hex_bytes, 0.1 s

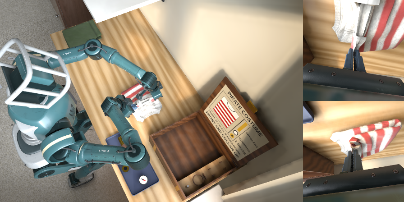R -27 1203 550, 53 79 33, -55 2 84, 3. L 93 1203 625, 25 96 12, -42 -1 91, 4. Base. Camera 1284, 5 90 44, 100 -5 0

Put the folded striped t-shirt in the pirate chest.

84C7B68588067F2808FEE8187BC86B80D7EC806FFF800800800
